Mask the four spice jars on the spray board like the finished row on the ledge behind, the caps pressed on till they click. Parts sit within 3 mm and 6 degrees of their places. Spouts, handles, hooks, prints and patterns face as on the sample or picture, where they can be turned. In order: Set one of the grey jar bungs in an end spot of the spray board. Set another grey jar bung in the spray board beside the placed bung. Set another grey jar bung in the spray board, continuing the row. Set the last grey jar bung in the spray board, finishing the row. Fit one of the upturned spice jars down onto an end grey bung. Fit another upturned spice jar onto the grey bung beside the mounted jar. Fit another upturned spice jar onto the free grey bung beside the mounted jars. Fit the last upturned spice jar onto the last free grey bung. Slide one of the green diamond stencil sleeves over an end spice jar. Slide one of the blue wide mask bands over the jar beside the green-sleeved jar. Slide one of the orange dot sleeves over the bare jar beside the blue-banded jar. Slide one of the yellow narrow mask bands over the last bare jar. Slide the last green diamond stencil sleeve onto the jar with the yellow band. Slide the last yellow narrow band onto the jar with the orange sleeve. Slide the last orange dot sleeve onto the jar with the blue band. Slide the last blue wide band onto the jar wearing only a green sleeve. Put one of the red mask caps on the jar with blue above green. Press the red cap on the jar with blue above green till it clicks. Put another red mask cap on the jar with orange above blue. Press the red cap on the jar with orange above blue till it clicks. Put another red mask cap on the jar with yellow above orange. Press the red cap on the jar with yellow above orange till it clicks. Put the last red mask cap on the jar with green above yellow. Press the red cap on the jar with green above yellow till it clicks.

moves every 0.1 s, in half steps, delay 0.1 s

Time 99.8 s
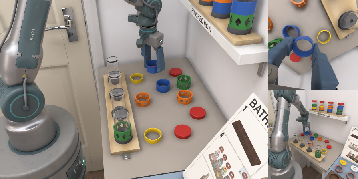C536 R507640481499600503429497570056e440526434

R445452410497522501500
R444456409499524502500
R444460406499524502500
R444462405497522501500
R444466406497522501500
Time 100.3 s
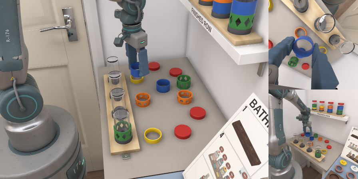C536 R492628457499600504445496584056e418518417

R446470407497522501500
R451478419498520501500
R461488435498516501500
R475502456498510500500
R485510473498506500500
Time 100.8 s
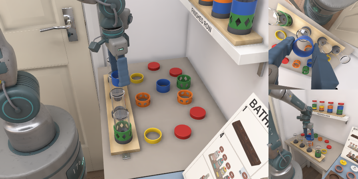C536 R479622435500600504462496592056e398518408

R492508488
R497502495
R498500500
hold
hold
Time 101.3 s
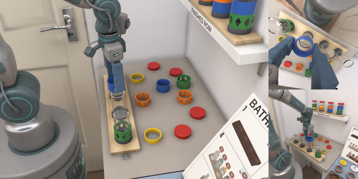C536 R477624431500600503464497593056e396518408

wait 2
R498508500
R500516500
R500520500
R498518500
R496520499
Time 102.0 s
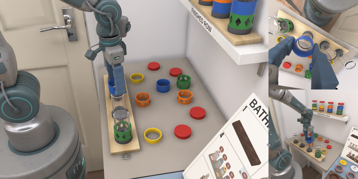C536 R478627431500600503464497593056e398518408

R498524500
R498538500
R498552500
R498560500
R498560500
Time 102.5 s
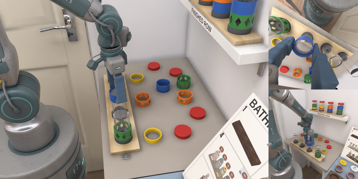C536 R478637431499600503464497593056e404517410

R498554500
R498544500
R498528500
R498512500
R498502500
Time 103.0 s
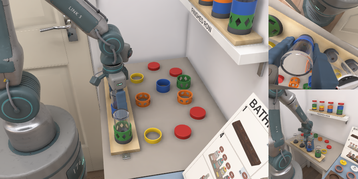C536 R478650431499600503464497593056e414518413

hold
hold
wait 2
R498500500
hold
hold
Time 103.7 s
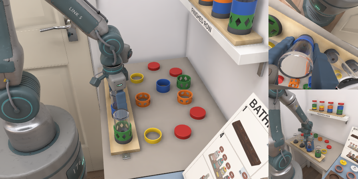C536 R478651432500600503464497593056e414518413

hold
R498498500500500500510
R498498502500500500506
hold
hold
hold
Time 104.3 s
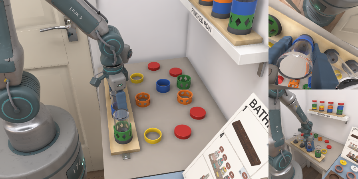C536 R478651432500600503464497593062e415518413

hold
R498496502
R497492503
R497482503
R498468500
R498442500
R498418500
